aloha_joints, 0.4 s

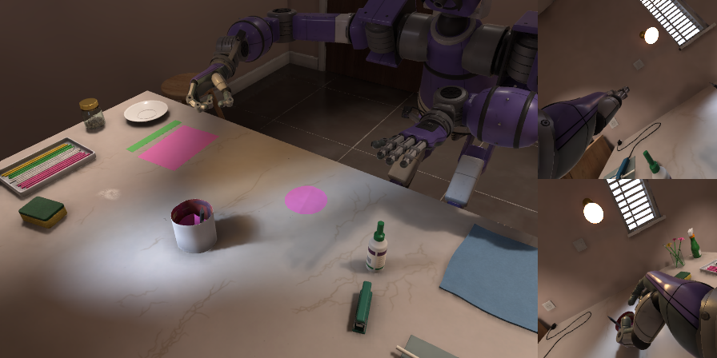R joints 99 82 -58 100 -86 24 -119, 627 -343 240, 48 75 -45, 87 -48 11, 13, tips 17 28 106, 17 67 108, 6 44 74, -10 41 66. L joints 125 44 -96 133 5 -88 94, 581 88 195, 69 0 -72, -72 0 -69, 29, tips 56 -104 74, 26 -144 96, 4 -153 102, -18 -145 97. Torso joints 273. Camera 1243 340 723, -60 -52 -61, -62 78 -5
[2.190, 0.774, -1.670, 2.322, 0.086, -1.538, 1.643, 0.31, 0.056, -0.104, 0.074, 0.026, -0.144, 0.096, 0.004, -0.153, 0.102, -0.018, -0.145, 0.097, 1.727, 1.434, -1.006, 1.740, -1.504, 0.411, -2.073, 0.13, 0.017, 0.028, 0.106, 0.017, 0.067, 0.108, 0.006, 0.044, 0.074, -0.010, 0.041, 0.066, 0.273]

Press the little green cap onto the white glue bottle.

[2.197, 0.776, -1.660, 2.348, 0.103, -1.565, 1.636, 0.31, 0.056, -0.104, 0.074, 0.026, -0.144, 0.096, 0.005, -0.153, 0.102, -0.018, -0.144, 0.098, 1.729, 1.435, -1.006, 1.741, -1.506, 0.412, -2.070, 0.14, 0.017, 0.028, 0.106, 0.018, 0.067, 0.108, 0.006, 0.044, 0.074, -0.010, 0.041, 0.066, 0.273]
